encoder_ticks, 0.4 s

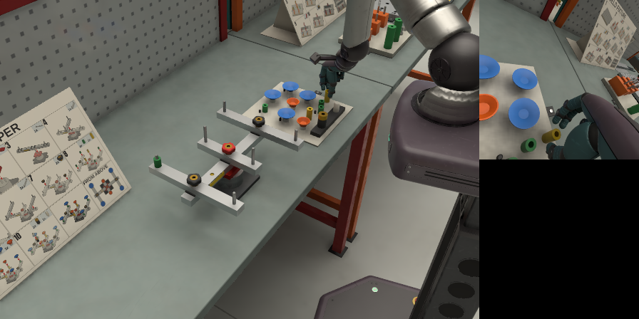R joints 40 61 -14 106 -7 -22 24, 371 -397 49, 0 1 -100, 51 -86 0, 30, tips 15 25 124, 24 69 125, 7 70 125, -10 40 66, -21 39 60. Torso joints 865. Base. Camera 165 952 909, 27 -71 -65, -94 -35 0
2501,2744,1885,3253,1963,1794,2327,30,15,25,124,24,69,125,7,70,125,-10,40,66,-21,39,60,865,0,0,2048

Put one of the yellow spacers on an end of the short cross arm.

2500,2765,1885,3244,1969,1782,2327,28,15,27,124,24,67,125,7,67,125,-10,40,66,-21,39,60,865,0,0,2048
